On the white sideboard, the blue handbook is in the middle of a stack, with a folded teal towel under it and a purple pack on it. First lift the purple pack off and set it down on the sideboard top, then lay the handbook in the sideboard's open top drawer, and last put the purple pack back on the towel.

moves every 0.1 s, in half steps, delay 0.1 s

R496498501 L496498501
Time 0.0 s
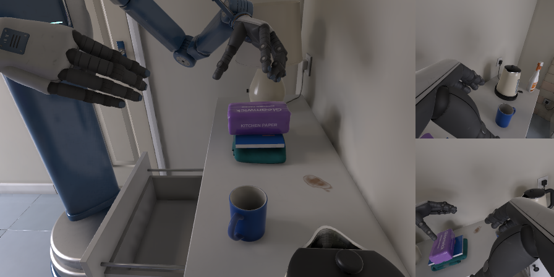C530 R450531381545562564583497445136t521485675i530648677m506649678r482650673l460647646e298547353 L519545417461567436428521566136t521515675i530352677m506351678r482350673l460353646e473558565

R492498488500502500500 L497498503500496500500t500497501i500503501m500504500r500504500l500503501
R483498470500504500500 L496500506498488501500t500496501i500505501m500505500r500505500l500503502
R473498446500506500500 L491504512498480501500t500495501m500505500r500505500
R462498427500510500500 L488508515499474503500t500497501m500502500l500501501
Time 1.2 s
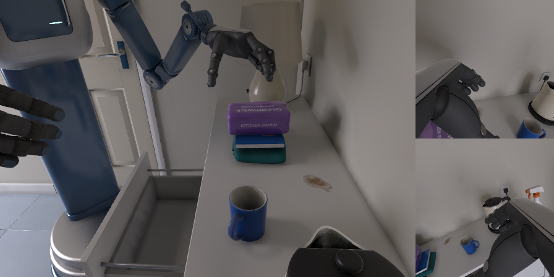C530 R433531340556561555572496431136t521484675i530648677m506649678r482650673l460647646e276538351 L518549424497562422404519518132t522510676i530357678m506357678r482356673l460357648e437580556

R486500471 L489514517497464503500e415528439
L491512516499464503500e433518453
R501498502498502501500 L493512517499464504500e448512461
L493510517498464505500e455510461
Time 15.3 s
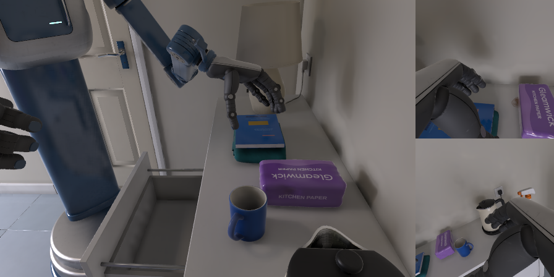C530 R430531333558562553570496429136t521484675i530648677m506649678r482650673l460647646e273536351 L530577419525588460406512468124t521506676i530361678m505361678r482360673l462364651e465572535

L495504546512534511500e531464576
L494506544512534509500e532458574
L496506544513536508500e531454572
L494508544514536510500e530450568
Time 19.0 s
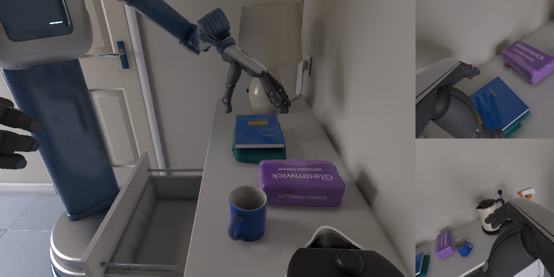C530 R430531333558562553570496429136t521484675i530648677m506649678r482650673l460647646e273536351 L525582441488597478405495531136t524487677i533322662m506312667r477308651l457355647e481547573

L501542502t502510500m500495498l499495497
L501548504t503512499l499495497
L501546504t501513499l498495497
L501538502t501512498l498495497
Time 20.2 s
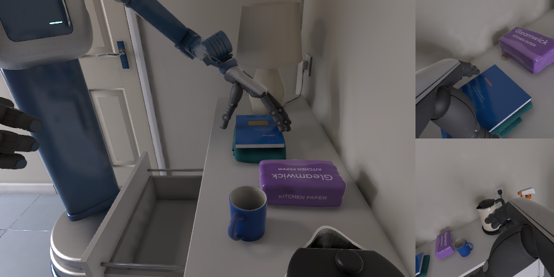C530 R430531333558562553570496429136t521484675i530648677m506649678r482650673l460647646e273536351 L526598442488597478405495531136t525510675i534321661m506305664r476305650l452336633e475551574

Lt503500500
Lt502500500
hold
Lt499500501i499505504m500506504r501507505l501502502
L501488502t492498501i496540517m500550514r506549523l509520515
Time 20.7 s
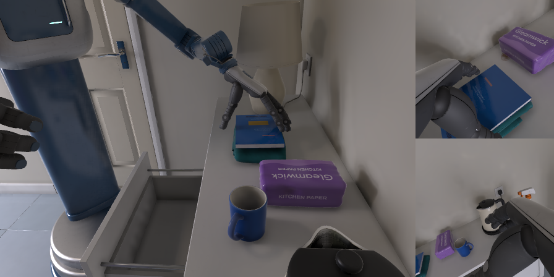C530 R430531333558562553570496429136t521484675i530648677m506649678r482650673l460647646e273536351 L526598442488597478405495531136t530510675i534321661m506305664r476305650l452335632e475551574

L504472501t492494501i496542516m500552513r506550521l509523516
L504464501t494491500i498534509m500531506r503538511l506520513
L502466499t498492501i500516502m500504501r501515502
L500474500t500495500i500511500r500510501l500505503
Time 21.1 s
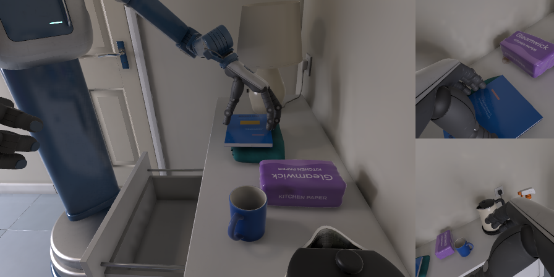C530 R430531333558562553570496429136t521484675i530648677m506649678r482650673l460647646e273536351 L527593442488597478405495531121t521502677i530366678m506353678r482359672l460359649e477550574

L498480501t500496500i500510500r500510500l500505502
Lt500495499i500504500r500511500l500506503e510494499
Lt500492499i500504500r500510500l500506503
L499498503t500501500i500501500r500499500l500502501
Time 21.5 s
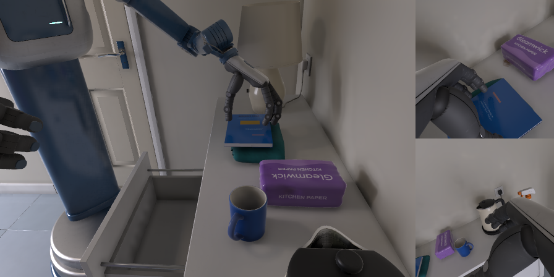C530 R430531333558562553570496429136t521484675i530648677m506649678r482650673l460647646e273536350 L527590442488597478405495531110t521495677i530376678m506351678r482372673l461366653e479549574

Lt501492501i500508500m500505500r500497500l500501500
Lt500498500i500502500m500502500r500502500l500504501
L498498501m500504500
Lt500499499m500505500r500505500l500506501
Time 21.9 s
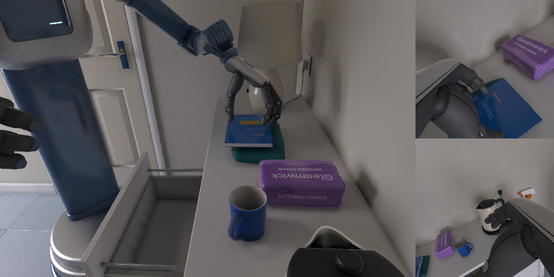C530 R430531333558562553570496429136t521484675i530648677m506649678r482650673l460647646e273536350 L527590442488597478405495531100t521489677i530381678m506354678r482374673l461371654e479548574

Lt500498500m500509500r500504500
Lm500510500
Lm500510500
Lm500510500
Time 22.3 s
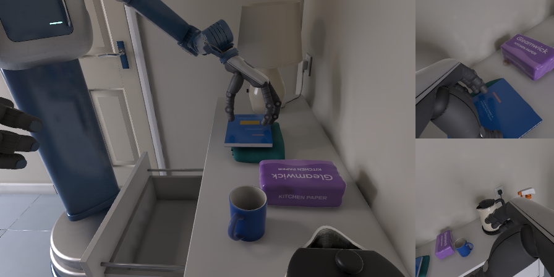C530 R430531333558562553570496429136t521484675i530648677m506649678r482650673l460647646e273536350 L527590442488597478405495531094t521488677i530380678m506365678r482379673l461376655e479548574

Lm500511500
Lt500497500i500502500m499500500
Lt501482499m499497500r500497500l501502501
Li499497501m500483500r500484499l501490497
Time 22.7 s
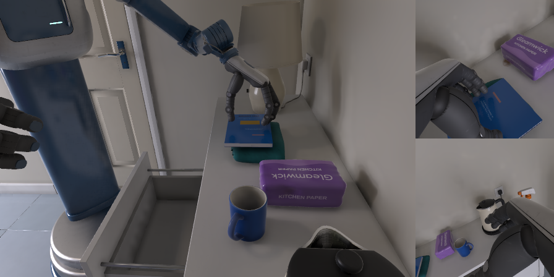C530 R430531333558562553570496429136t521484675i530648677m506649678r482650673l460647646e273536350 L527590442488597478405495531089t521487677i530380678m506374678r482379673l461376655e479548574

Li501483499m501483499r500484499l500486495
Li501483499m501483499r498484498l497486495
Li502483498m500483498r498484497l496487494
Li501484497m500483497r498484496l496487494
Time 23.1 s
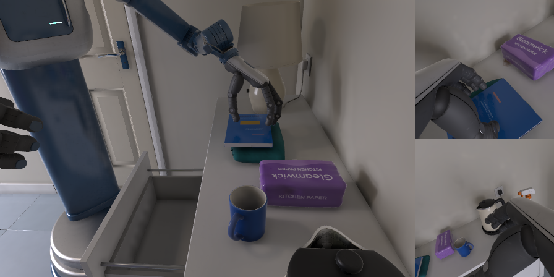C530 R430531333558562553570496429136t521484675i530648677m506649678r482650673l460647646e273536350 L527590442488597478405495531091t523470676i530364677m506352677r481359671l460361650e479548574

Li501484496m500483496r499484495l496488494
Li501484495m500483495r499484495l497491494
Li501484494m500483494r499484494
Li501484493m500487495r499484493l499495497
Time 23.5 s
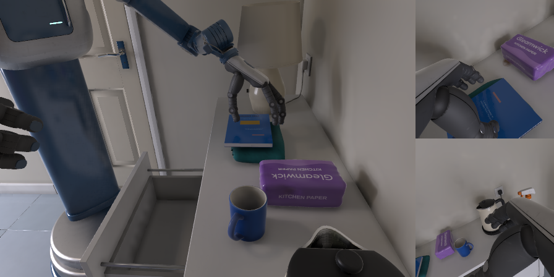C530 R430531333558562553570496429136t521484675i530648677m506649678r482650673l460647646e273536350 L527590442488597478405495531110t522470676i532346673m506331673r480339666l456349643e479548574

Li501486493m500490496r499486493
Li501489495m500493498r499490495l499495497
Li501493496m500494498r499493496l498495496
Li501495497m500495498r499494497l498496496
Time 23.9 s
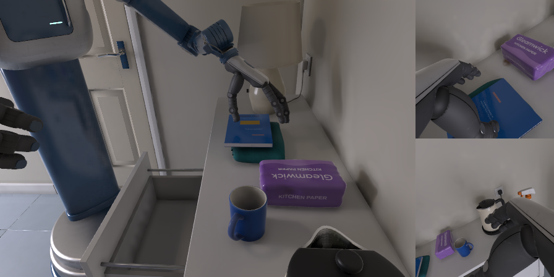C530 R430531333558562553570496429136t521484675i530648677m506649678r482650673l460647646e273536350 L527590442488597478405495531128t522470676i533326664m506315667r478320657l455344640e479548574

L491498503500502500500i500497498m500495498r499495498l498495496
L479500507m500495499r500496498
L470502511500504500500m500496499r500496498l499495496
L465502510500504500500m500497499r500496498l499496496
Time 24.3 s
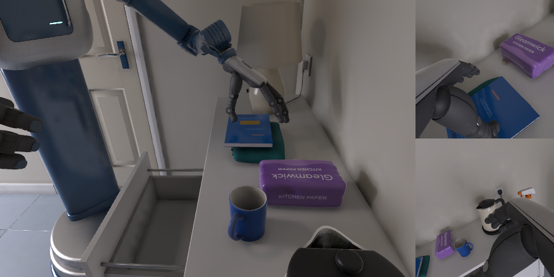C530 R430531333558562553570496429136t521484675i530648677m506649678r482650673l460647646e273536350 L525590442488597478405495532134t522470676i534321661m506308665r477313654l453340637e479548575

L469502509500504500500r500496498l499496496
L475502509500504500500r500496497l498496496
L485500505r500496498l498496496
Ll499496496
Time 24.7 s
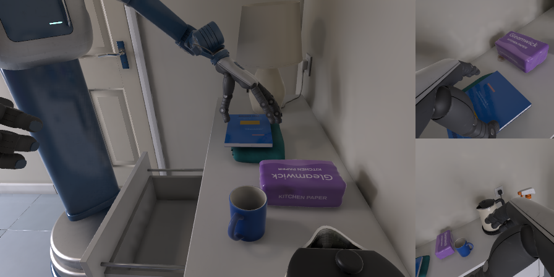C530 R430531333558562553570496429136t521484675i530648677m506649678r482650673l460647646e273536350 L519591444487597479406495535135t522470676i533321661m506305664r477307650l453338635e476548578

Ll499496496
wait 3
Ll498496496
hold
hold
Ll499496496
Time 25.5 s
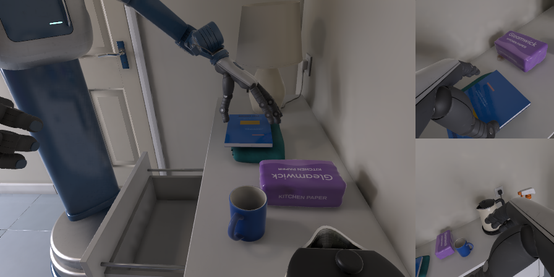C530 R430531333558562553570496429136t521484675i530648677m506649678r482650673l460647646e273536350 L518591444487597479406495535135t522470676i533321661m506305664r477305650l452337634e476548579

hold
Li500498498m500497498r499497497l499496496
Li502493495m500487490r498490490l496496496
Li502492494m500487490r498490489
Li502493494m500490492l497496496
Li501494495m500494495l498496496
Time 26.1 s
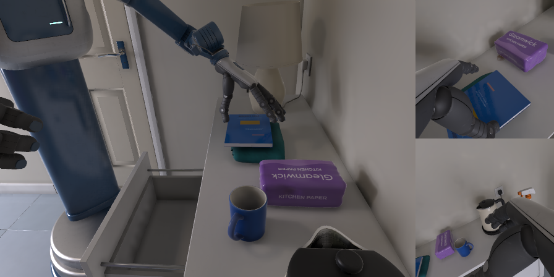C530 R430531333558562553570496429136t521484675i530648677m506649678r482650673l460647646e273536350 L518591444487597479406495535136t522470676i535314656m506294656r475296641l450335633e476548579

Li501494495l499496496
Li501494495l499496496
Li501495495l499496496
Li501495495l498496496
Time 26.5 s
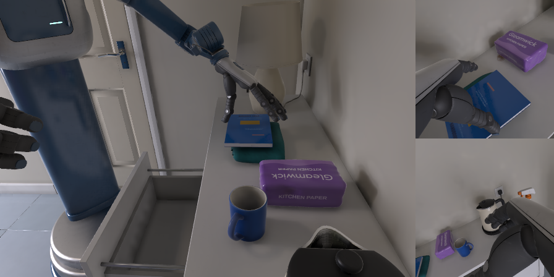C530 R430531333558562553570496429136t521484675i530648677m506649678r482650673l460647646e273536350 L518591444487597479406495535136t522472677i536309652m506288651r475294638l448330628e476548579

Li500495495l498496496
Li500495495l498496495
Li500495495l499497495
Li501495495l499496495
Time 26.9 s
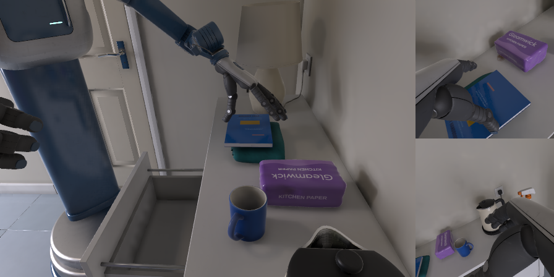C530 R430531333558562553570496429136t521484675i530648677m506649678r482650673l460647646e273536350 L518591444487597479406495535136t522470676i536306649m506288651r475294638l446326623e476548579

Li501495495
L492502503498500501500i501495495l499497495
L484512508495500504500i500496495l499498497
L478520510494500506500i500498498l499498497
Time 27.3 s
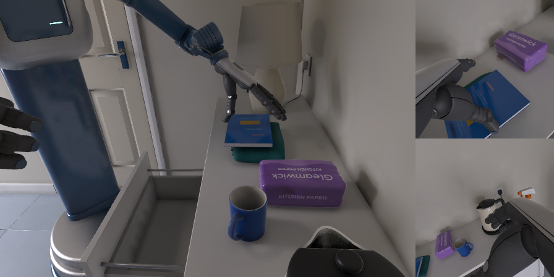C530 R430531333558562553570496429136t521484675i530648677m506649678r482650673l460647646e273536350 L518591444487597478406495535136t522470676i537300642m506288651r475294638l445323619e476548579

L480524509494498506500i500502502l498497495
L487524506l499498497
L493522505498500501500l499498497
L498512501
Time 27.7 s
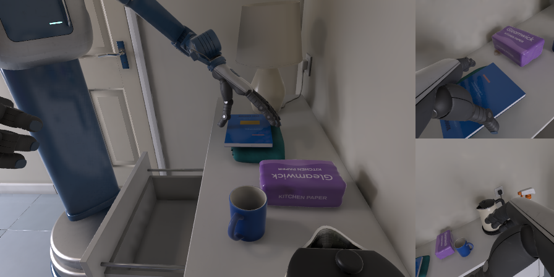C530 R430531333558562553570496429136t521484675i530648677m506649678r482650673l460647646e273536350 L514597446483595474407493535136t522470676i537300643m506288651r475294638l445323619e471549582

hold
L498498501
hold
Lt501501501
Lt511511505
Lt513506505
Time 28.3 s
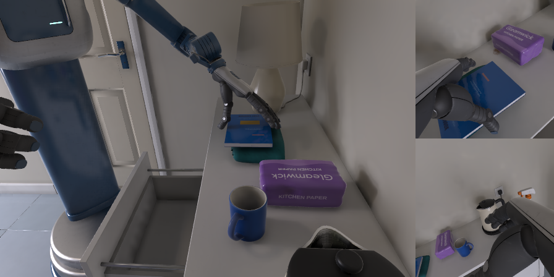C530 R430531333558562553570496429136t521484675i530648677m506649678r482650673l460647646e273536350 L514598446483595474407493535136t523470676i537300643m506288651r475294638l444322617e470550582

Lt505505504
Lt491504501
Lt487503500
Lt491504499
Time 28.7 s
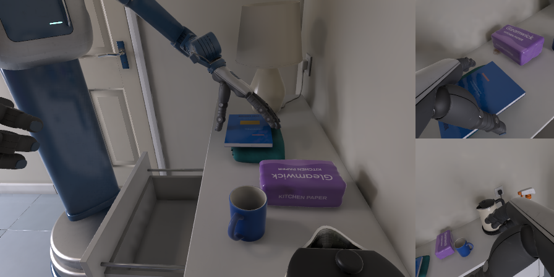C530 R430531333558562553570496429136t521484675i530648677m506649678r482650673l460647646e273536350 L514598446483595474407493535136t532476682i537300643m506288651r475294638l444322617e470550582

Lt496505499
hold
Lt499505500
Lt499505500
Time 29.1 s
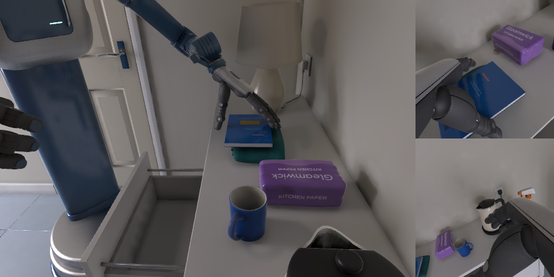C530 R430531333558562553570496429136t521484675i530648677m506649678r482650673l460647646e273536350 L514598446483595474407493535136t521483681i537300643m506288651r475294638l444322617e470550582

Lt499505500
Lt499505499
Lt500505499
L503498501t500505499l500499499
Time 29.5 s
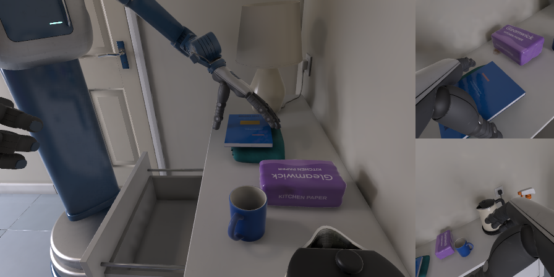C530 R430531333558562553570496429136t521484675i530648677m506649678r482650673l460647646e273536350 L514598446483595474407493535136t519489681i537300643m506288651r475294638l444322617e470550582

L506498500t499505499
L510498499t499505499
L510498499t499505499l500501501
L513498500l500501502
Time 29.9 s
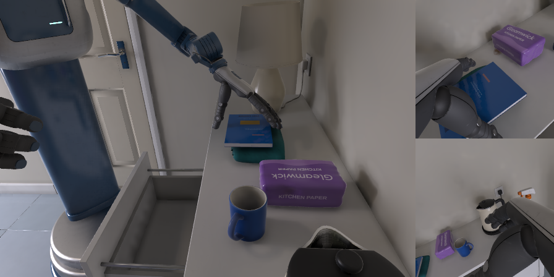C530 R430531333558562553570496429136t521484675i530648677m506649678r482650673l460647646e273536350 L515598445483595474407493535136t519495680i537300643m506288651r475294638l444321616e471550582

L511498500l501502502
L506498500
Ll499498497
Ll498496495
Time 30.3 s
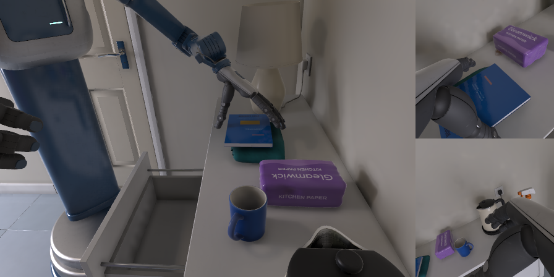C530 R430531333558562553570496429136t521484675i530648677m506649678r482650673l460647646e273536350 L518598445483595474407493535136t518499679i537300643m506288651r475294638l446326622e472549581

Lt500499500
L499498503l499498497
L504498499502500499500l501500500
L509498497504500499500t500501500l501501501
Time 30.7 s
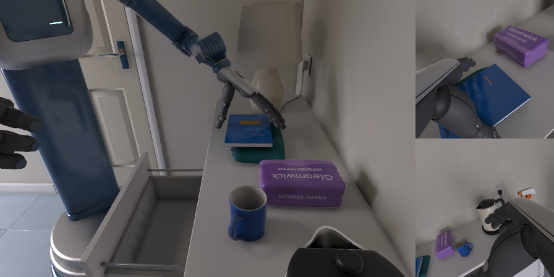C530 R430531333558562553570496429136t521484675i530648677m506649678r482650673l460647646e273536350 L518598445483595474407493535136t518498679i537300643m506288651r475294638l444322617e472549581

L515496495505500496500t500501500l501502502
L519496493507500495500l500502503
L521496493t500499500l500502502
L525498493
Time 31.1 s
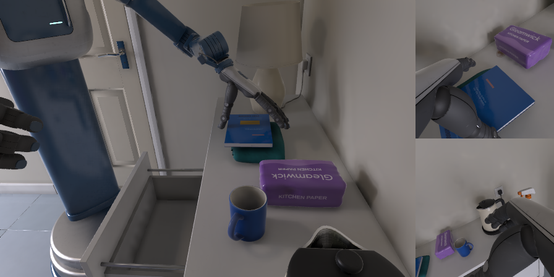C530 R430531333558562553570496429136t521484675i530648677m506649678r482650673l460647646e273536350 L521598444485596478406493535136t518499679i537300643m506288651r475294638l445323619e474550578

L527498497
L529498498t496504499
L529496498
L528498496
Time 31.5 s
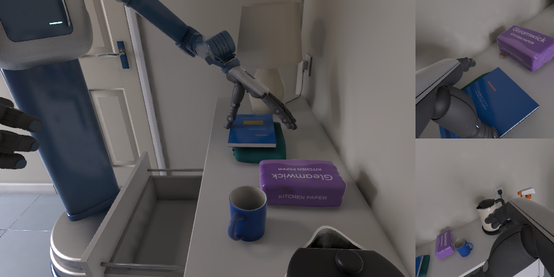C530 R430531333558562553570496429136t521484675i530648677m506649678r482650673l460647646e273536350 L527598443485597479407493535136t518502678i537300643m506288651r475294638l446325621e477549575

L527498497t498500500
L528498496t499499500e516494486
L528498496
L527498497
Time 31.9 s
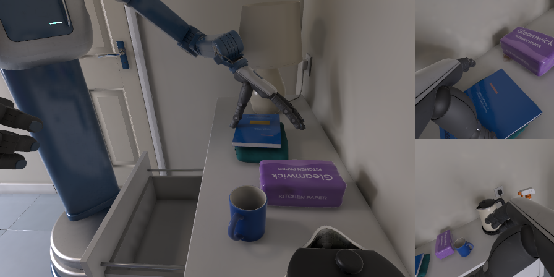C530 R430531333558562553570496429136t521484675i530648677m506649678r482650673l460647646e273536350 L533599442485597479407493535136t514507677i537300643m506288651r475294638l446325621e480548573

L519500500
L509502501
L501504502
L498506501
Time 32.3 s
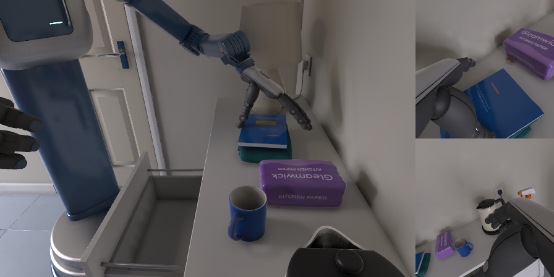C530 R430531333558562553570496429136t521484675i530648677m506649678r482650673l460647646e273536350 L538599441485597479407493535136t515508676i537300643m506288651r475294638l446325621e481547572

hold
hold
hold
hold
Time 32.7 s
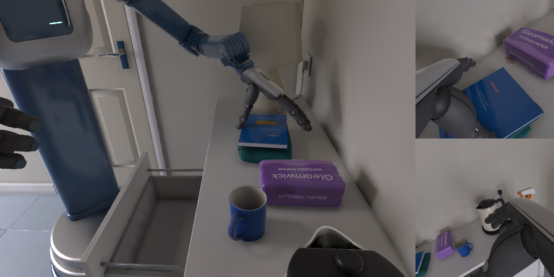C530 R430531333558562553570496429136t521484675i530648677m506649678r482650673l460647646e273536350 L538600441485597479407493535136t515508676i537300643m506288651r475294638l446325621e481548572

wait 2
L498502501
L498504501
L498506501
L500504500
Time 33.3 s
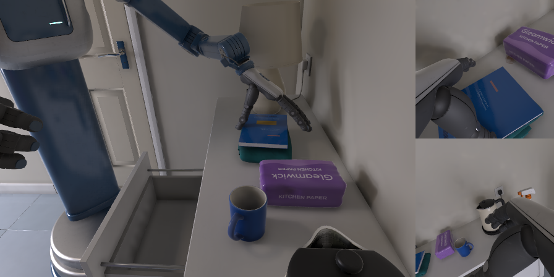C530 R430531333558562553570496429136t521484675i530648677m506649678r482650673l460647646e273536350 L538601441485597479407493535136t514508676i537300643m506288651r475294638l446325621e481548572

L500504500
hold
hold
hold
Lt498508498m500514512r502513513
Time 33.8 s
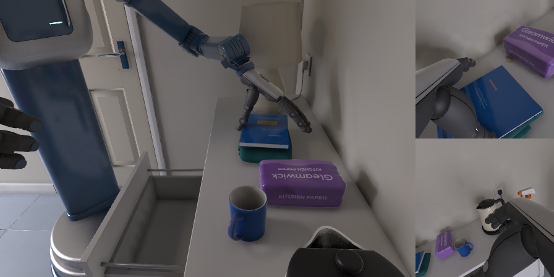C530 R430531333558562553570496429136t521484675i530648677m506649678r482650673l460647646e273536350 L538601441485597479407493535136t514508676i537300643m506288651r475294638l446325621e480549572

Lt499508498m499514512r504513513
Lt500507499m499515512r504513512
Lt503496501m498516510r501514511
Lt505483504m497516510r496515510
